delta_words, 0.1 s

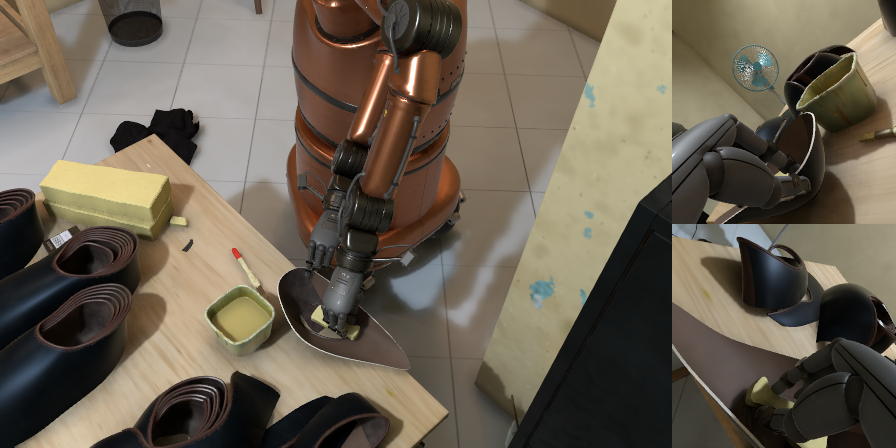R 39 1013 630, 8 99 -8, -53 -2 -85, 6, tips 13 26 105, 13 53 106, 6 36 61, -8 34 55. L -26 986 729, -25 88 -40, 17 45 88, 0, tips 13 -31 105, 16 -43 106, 5 -38 53, -8 -36 47. Camera 1609, 2 76 65, 100 -2 0

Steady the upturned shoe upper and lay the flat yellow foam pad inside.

R right 1 down 12 away 1 tipaway 0 close 2t500501500i500498499m500500500r500500500 L open 1t500485495i500514494m500500500r500500500
